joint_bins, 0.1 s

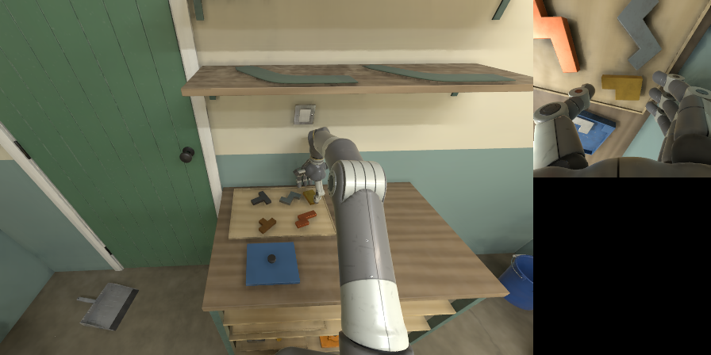R joints -5 53 1 57 -24 80 -44, 783 66 64, 3 0 -100, 89 45 3, 94, tips 0 -59 176, 30 58 178, 0 58 178, -30 58 178. Torso joints 654. Base. Camera 25 169 735, 77 11 -63, 14 -99 0

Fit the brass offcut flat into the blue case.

128 129 128 129 129 125 129 159 128 128 128 128 128 128 128 128 128 128 128 128 128 128 128 128
